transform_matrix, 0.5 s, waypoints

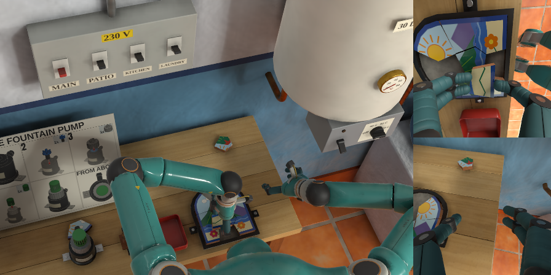R 487 -126 75, 60 30 -74, 48 -88 3, 74, tips 0 -46 145, 12 45 146, -12 45 147. L 361 58 46, 1 1 -100, -99 -16 -1, 35, tips 0 27 129, 12 -24 130, -12 -26 131. Base. Camera -480 273 1811, 54 -9 -84, -5 -100 7
right matrix: 0.640 0.479 0.601 0.487 0.374 -0.877 0.300 -0.126 0.671 0.033 -0.741 0.075; gripper: 0.074; thumb: 0.000 -0.046 0.145; index: 0.012 0.045 0.146; middle: -0.012 0.045 0.147
left matrix: 0.155 -0.988 0.005 0.361 -0.988 -0.155 0.005 0.058 -0.004 -0.006 -1.000 0.046; gripper: 0.035; thumb: 0.000 0.027 0.129; index: 0.012 -0.024 0.130; middle: -0.012 -0.026 0.131
base: 0.000 0.000 0.000

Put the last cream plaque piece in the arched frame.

right matrix: 0.640 0.479 0.601 0.487 0.374 -0.877 0.300 -0.126 0.671 0.033 -0.740 0.075; gripper: 0.075; thumb: 0.000 -0.047 0.145
left matrix: 0.196 -0.981 -0.002 0.339 -0.981 -0.196 0.001 0.035 -0.002 0.002 -1.000 0.037; gripper: 0.019; thumb: 0.000 0.016 0.124; index: 0.012 -0.017 0.128; middle: -0.012 -0.016 0.127
